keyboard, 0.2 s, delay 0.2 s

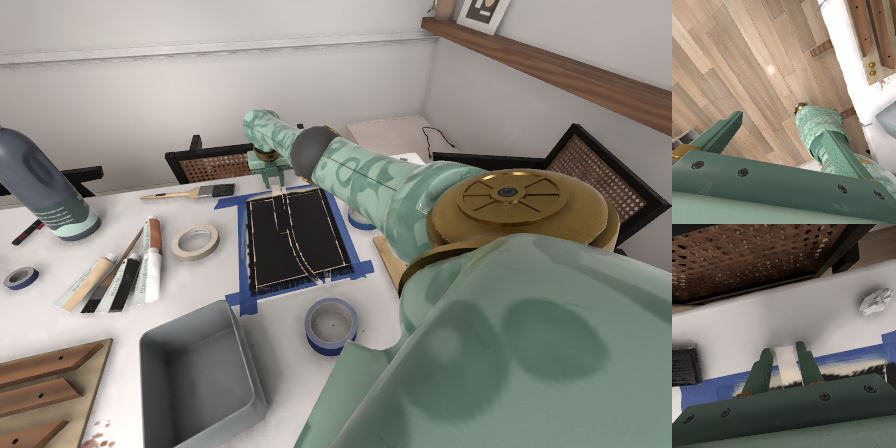R -187 504 675, -6 97 23, 97 0 26, 33. L -445 179 -332, 0 100 0, 47 0 88, 110. Base. Head -62 45. Camera 1268, 0 71 70, 100 0 0

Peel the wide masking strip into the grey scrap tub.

R> x31
